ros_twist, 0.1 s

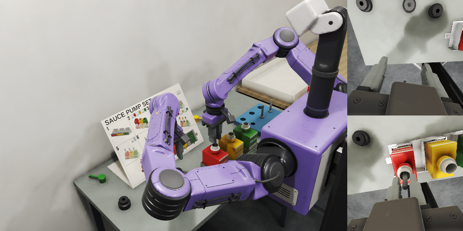R 387 51 173, 0 0 -100, -2 -100 0, 20. L 387 290 219, 0 0 -100, -26 -97 0, 68. Base. Camera -245 817 925, 63 -56 -54, -69 -72 -7

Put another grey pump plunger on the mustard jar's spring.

right_twist: {linear: {x: -0.005, y: -0.065, z: 0.199}, angular: {x: 0.00, y: 0.00, z: 0.00}}
right_gripper: {position: 0.020}
left_twist: {linear: {x: 0.000, y: 0.000, z: 0.000}, angular: {x: 0.00, y: 0.00, z: 0.00}}
left_gripper: {position: 0.068}
cmd_vel: {linear: {x: 0.000, y: 0.000}, angular: {z: 0.00}}
